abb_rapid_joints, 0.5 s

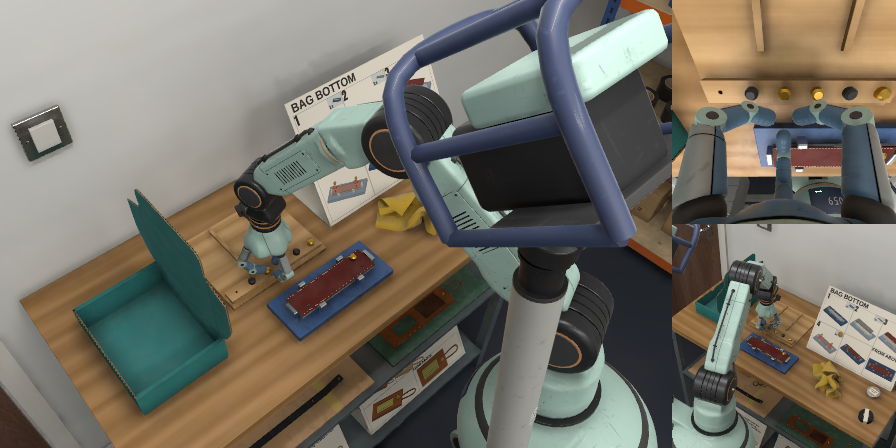R joints -17 38 92 -3 44 141, 505 157 47, -2 0 -100, -53 -85 1, 22, tips 0 -19 132, 17 9 133, -16 9 133. Torso joints 282. Base. Camera -162 612 1095, 48 -46 -75, -69 -73 0
MoveAbsJ [-16.6,37.8,92.0,-2.9,44.0,140.8], vmax, fine, tool0;
g_MoveTo 21.7;
Set_thumb [0.0,-18.7,132.1];
Set_index [16.7,9.3,132.9];
Set_middle [-16.4,9.0,132.8];
Set_torso [281.5];
Set_base [0.0,0.0,0.0];

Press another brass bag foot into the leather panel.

MoveAbsJ [-16.0,40.6,88.5,-2.8,44.5,140.0], vmax, fine, tool0;
g_MoveTo 21.4;
Set_thumb [0.0,-18.1,132.1];
Set_index [16.7,9.2,133.0];
Set_middle [-16.7,9.1,132.9];
Set_base [-0.1,0.0,0.0];
